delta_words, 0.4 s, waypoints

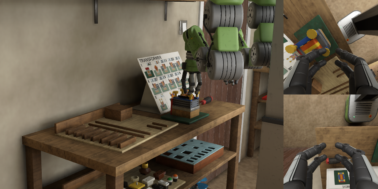R 488 401 2097, 0 100 0, -59 0 -81, 22, tips 18 -19 147, 18 19 147, -18 19 147, -18 -19 146. L 235 390 1796, 0 100 0, 34 0 -94, 22, tips 19 19 147, 18 -19 146, -18 -19 147, -18 19 147. Base. Camera 536, 0 22 97, 100 -2 0

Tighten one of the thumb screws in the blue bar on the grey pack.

R right 0 tipaway 0 open 1t500499500i500500500m500500500r500499500 L left 2 near 1 ccw 51 close 1t500500500i500501500m500500500r500499500 B500500500
